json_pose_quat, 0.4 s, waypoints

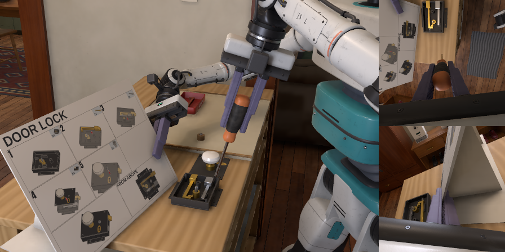R 558 -101 87, 30 82 -48, 67 -54 -50, 3. L 425 131 266, 23 -7 -97, -93 29 -24, 29. Base. Camera 674 896 610, -18 -90 -40, -98 19 2
{"right": {"position": [0.558, -0.101, 0.087], "rotation": [0.402, -0.821, -0.258, -0.311], "gripper": 0.003}, "left": {"position": [0.425, 0.131, 0.266], "rotation": [0.074, -0.590, 0.798, -0.098], "gripper": 0.029}, "base": [0.000, 0.000, 0.000]}

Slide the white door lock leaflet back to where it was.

{"right": {"position": [0.559, -0.110, 0.087], "rotation": [0.404, -0.820, -0.263, -0.309], "gripper": 0.000}, "left": {"gripper": 0.001}, "base": [0.000, 0.000, -0.001]}
